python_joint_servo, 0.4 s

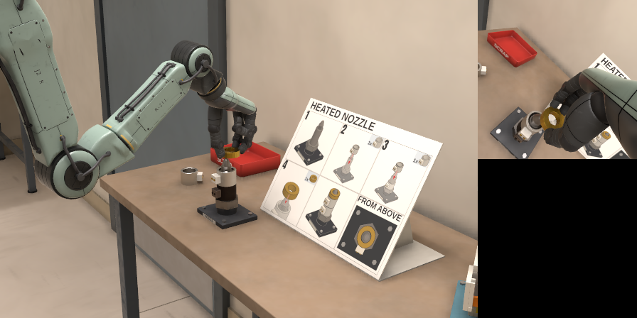R joints 9 6 120 4 -89 -4, 579 -49 1032, 0 0 -100, 100 -7 0, 37, tips 19 27 149, 32 84 150, 8 82 150, -13 52 67. Torso joints 775. Camera -535 -1095 1561, 69 63 -34, 67 -74 -1
arm.servo_j([0.164, 0.109, 2.099, 0.062, -1.561, -0.075])
arm.gripper.move(0.037)
arm.move_thumb(0.019, 0.027, 0.149)
arm.move_index(0.032, 0.084, 0.150)
arm.move_middle(0.008, 0.082, 0.150)
arm.move_ring(-0.013, 0.052, 0.067)
torso.move(0.775)

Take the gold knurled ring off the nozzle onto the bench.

arm.servo_j([0.219, 0.049, 2.051, -0.082, -1.460, 0.121])
arm.gripper.move(0.022)
arm.move_thumb(0.022, 0.053, 0.142)
arm.move_index(0.029, 0.069, 0.146)
arm.move_middle(0.008, 0.071, 0.146)
